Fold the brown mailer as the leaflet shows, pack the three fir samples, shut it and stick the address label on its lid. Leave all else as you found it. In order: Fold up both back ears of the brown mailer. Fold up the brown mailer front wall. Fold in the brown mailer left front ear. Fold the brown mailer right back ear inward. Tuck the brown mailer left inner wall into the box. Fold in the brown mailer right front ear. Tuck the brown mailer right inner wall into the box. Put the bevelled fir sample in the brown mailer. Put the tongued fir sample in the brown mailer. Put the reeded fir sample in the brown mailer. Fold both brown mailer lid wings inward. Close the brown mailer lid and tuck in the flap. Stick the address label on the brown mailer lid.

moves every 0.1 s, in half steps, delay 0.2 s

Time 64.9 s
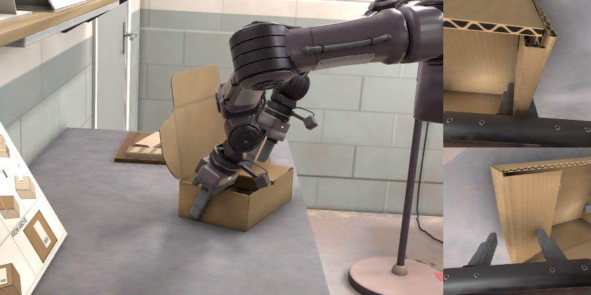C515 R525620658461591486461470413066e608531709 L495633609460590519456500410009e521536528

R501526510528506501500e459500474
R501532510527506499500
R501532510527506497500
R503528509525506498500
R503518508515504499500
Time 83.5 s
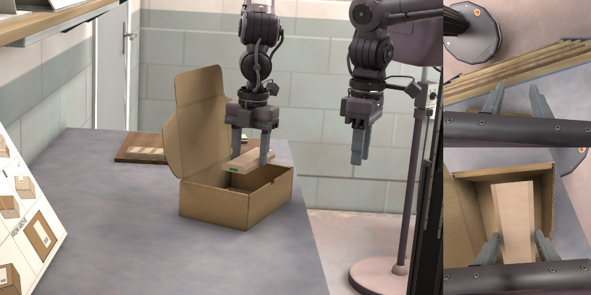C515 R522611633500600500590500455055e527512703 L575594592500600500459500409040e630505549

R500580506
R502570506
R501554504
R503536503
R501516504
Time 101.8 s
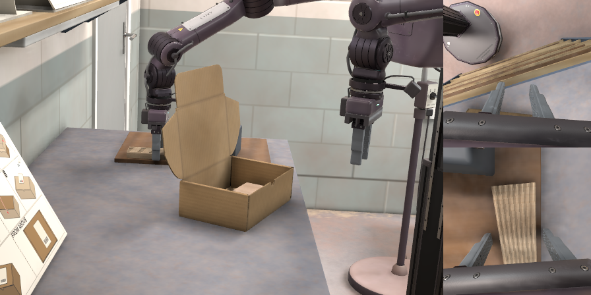C515 R463633718500600500501500400081e525525741 L575594592500600500459500409040e631505549

hold
R504498501500500500493
hold
R504498501500500500493
hold
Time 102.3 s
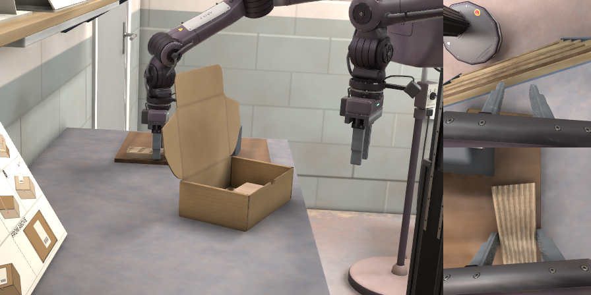C515 R464633718500600500501500400061e525525741 L575594592500600500459500409040e631505549

R504498501500500500493
hold
R503498501500500500493
R503498501500500500504
hold
hold
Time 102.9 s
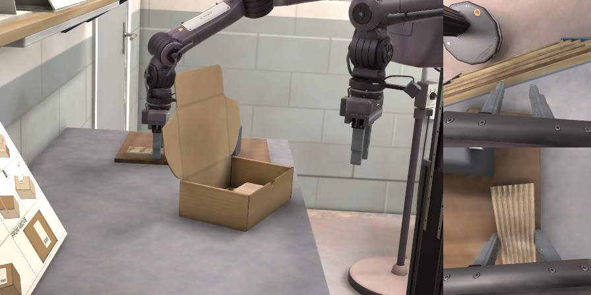C515 R464633718500600500501500400055e525525741 L575594592500600500459500409040e631505549

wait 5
R505496503
hold
hold
hold
R504468501
R504436501
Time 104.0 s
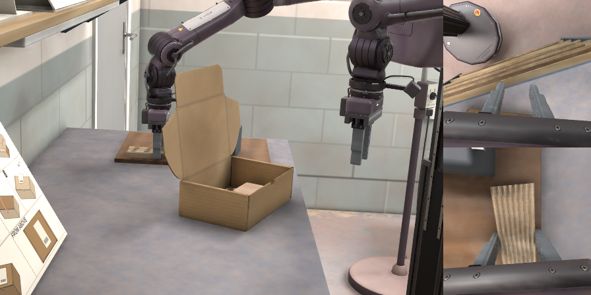C515 R464632718500600500501500400055e525524741 L575594592500600500459500409040e631505549

R503408501498492501500
R509398501500482500500e499440528
R527404499500474500500e506438538
R554424499499472498500
R583458497499474498500
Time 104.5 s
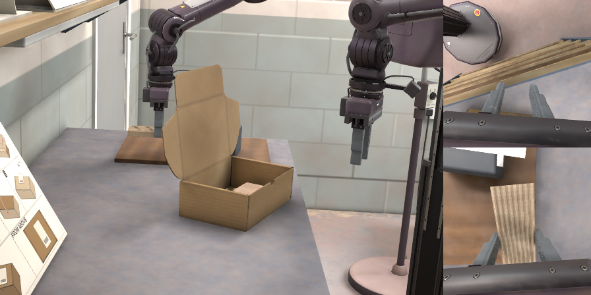C515 R465612718499600500510500400055e526510753 L575594592500600500459500409040e631505549

R602488497500478500500
R613504496500478500500
R613504496499476498500e529494549
R612504494499476498500
R614504493499478498500
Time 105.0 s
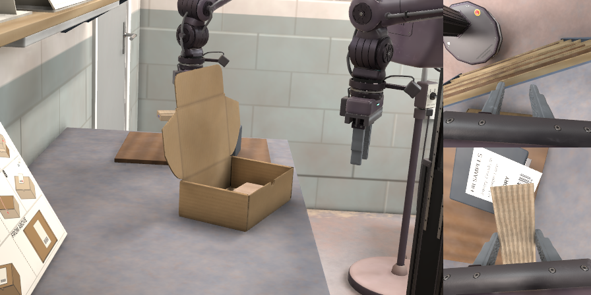C515 R487605717499600500531500405055e533506768 L575594592500600500459500409040e631505549

R613504490502478499500
R610502482500476500500
R608502470499476498500
R605502460499476498500e485498480
R598502448500476500500e468498460
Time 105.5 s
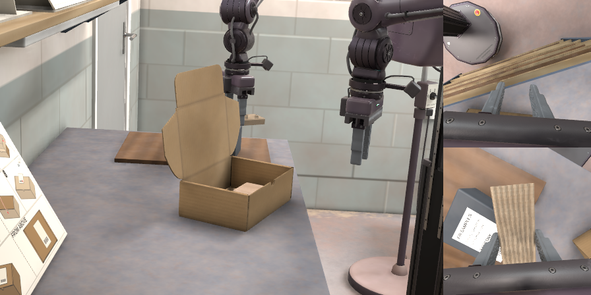C515 R517606715500600500551500414055e540507778 L575594592500600500459500409040e630505549

R591500438500476500500
R580498424499476498500
R562498414500474500500
R531500403500472500500e448502383
R499500397499474498500e462498386
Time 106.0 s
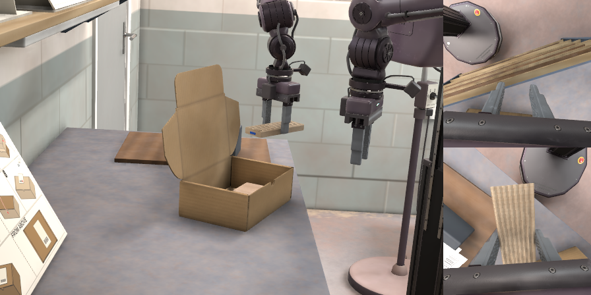C515 R544607697500600500571500430055e528509760 L575594592500600500459500409040e630505549

R474500397499476498500e473498395
R460500400498476501500
R452498402498478501500
R451498405498482501500
R451500405498488501500
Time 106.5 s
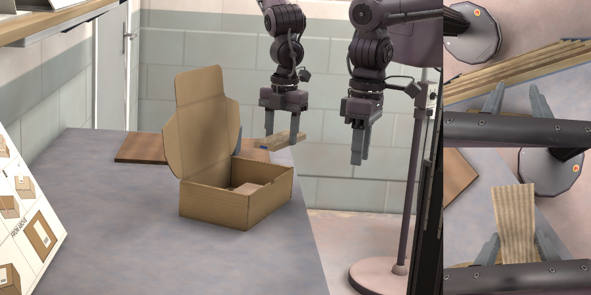C515 R541607671501600500585500447055e522508736 L575594592500600500459500409040e630505549

R449500405
R447498406e514498409
R450502409
R458524426
R469550447
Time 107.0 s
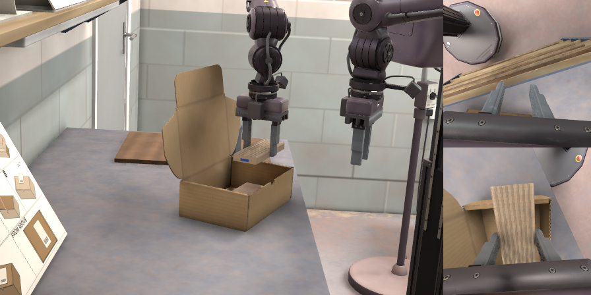C515 R527608644501600500590499456055e524509712 L575594592500600500459500409040e630505549

R485566475
R495568497
R500556506
R502536506
R501516504
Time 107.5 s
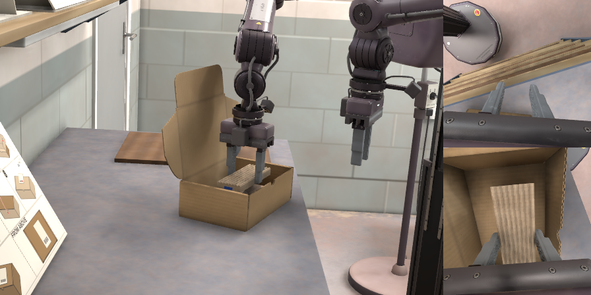C515 R520621631501600500590499456055e530518697 L575594592500600500459500409040e630505549

R501504504
hold
hold
hold
hold
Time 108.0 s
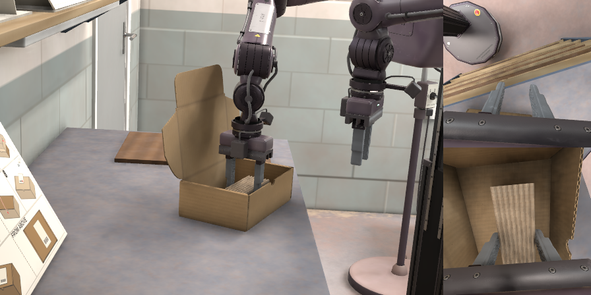C515 R520626631501600500590499455055e531521696 L575594592500600500459500409040e630505549

hold
R499498504
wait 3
R501498504501500502521
hold
R503498503500500500500
hold
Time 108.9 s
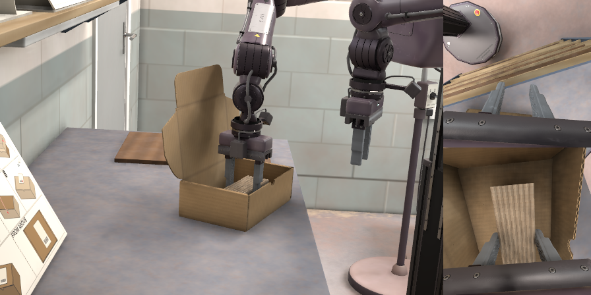C515 R520626632500600500589500455055e531521696 L575594592500600500459500409040e630505549

hold
hold
R501484504
R501460504
R503436503e491458505
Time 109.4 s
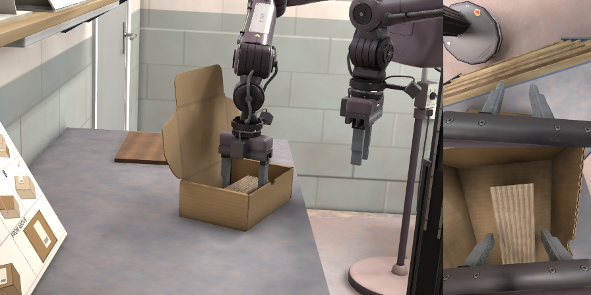C515 R520626632500600500590500455076e530521697 L575594592500600500459500409040e630505549

R507418502
R519422506
R537448511
R537474511
R519490506
